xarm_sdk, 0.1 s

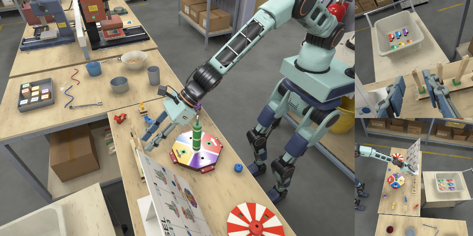R 844 133 189, 73 0 -68, 0 -100 0, 37. Base. Camera 915 628 743, -24 -69 -68, -93 36 -3
arm.set_servo_cartesian([844.1, 133.3, 189.1, -179.7, -47.0, -0.3])
arm.set_gripper_position(227)
base.move(0.0, 0.0, 0.0)

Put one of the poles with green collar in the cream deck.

arm.set_servo_cartesian([858.3, 132.6, 172.1, -179.7, -47.0, -0.3])
base.move(0.1, 0.0, 0.0)
